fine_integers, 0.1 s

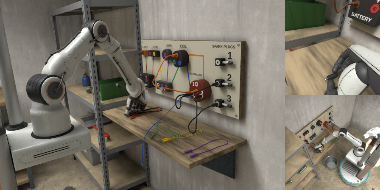R 620 380 759, -24 35 -91, 83 56 0, 13, tips 25 41 154, 25 90 157, 9 62 105, -14 57 94, -30 55 85. Base. Camera -118 -1049 1315, 49 83 -26, 85 -52 -7
61985,38035,75857,-12932,-24231,-2789,1306,2453,4130,15449,2463,8962,15652,904,6169,10520,-1366,5681,9375,-3026,5509,8463,0,0,0

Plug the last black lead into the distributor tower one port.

61995,38037,75864,-12931,-24231,-2791,935,2452,4376,15448,2562,8474,15650,918,6144,10456,-1372,5673,9378,-2958,5536,8416,3,-2,0
